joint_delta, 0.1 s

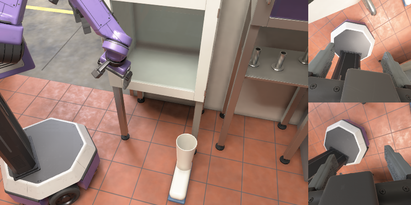R joints 152 -5 -25 129 64 -58 -78, 367 -292 811, -2 36 -93, 54 -78 -32, 94. L joints 123 16 75 111 92 90 -120, 358 -26 906, 0 0 -100, 0 -100 0, 94. Torso joints 619. Camera 141 -1016 1449, 33 61 -72, 87 -49 -2

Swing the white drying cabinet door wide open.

R455594587480595477248500 L500500500499500500500500
